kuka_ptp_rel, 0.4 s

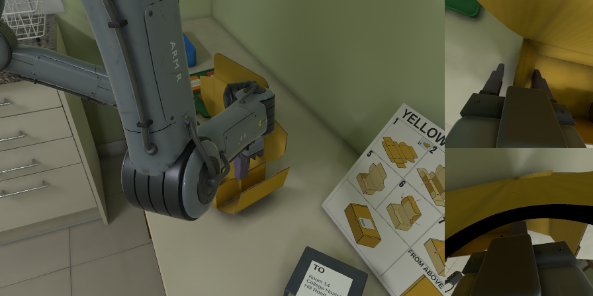R joints -6 12 -28 91 -38 -77 68, 311 -107 876, 1 0 -100, -2 -100 0, 0. L joints -23 -2 -23 88 24 -36 -1, 332 116 841, 49 1 -87, 1 -100 0, 61. Torso joints 670. Base. Camera -103 -579 1461, 47 62 -63, 79 -61 -1

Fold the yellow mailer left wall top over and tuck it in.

R: PTP_REL {A1 0.01, A2 -0.01, A3 -0.05, A4 -0.02, A5 0.04, A6 0.02, A7 0.01}
L: PTP_REL {A1 2.11, A2 -0.12, A3 -0.35, A4 -3.10, A5 0.60, A6 -0.99, A7 -1.59}
L: GRIP(20.7)
